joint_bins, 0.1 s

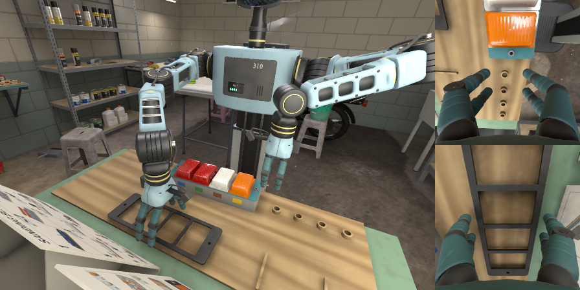R joints 81 4 -97 45 -91 78 -138, 584 -47 32, 0 0 -100, 100 1 0, 112, tips 19 -66 131, 19 66 131, -19 66 131, -19 -66 131. L joints 120 53 -126 127 -83 70 -109, 380 186 121, 1 -1 -100, -100 -6 -1, 52, tips 19 32 131, 19 -36 132, -19 -35 131, -19 35 132. Torso joints 725. Base. Camera 878 236 464, -81 -37 -47, -43 90 4

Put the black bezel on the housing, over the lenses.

128 128 128 128 128 128 128 243 128 128 128 128 128 128 128 128 128 128 128 128 127 147 131 127 124 137 112 82 128 130 128 128 130 128 128 126 128 128 130 128 128 128 128 128
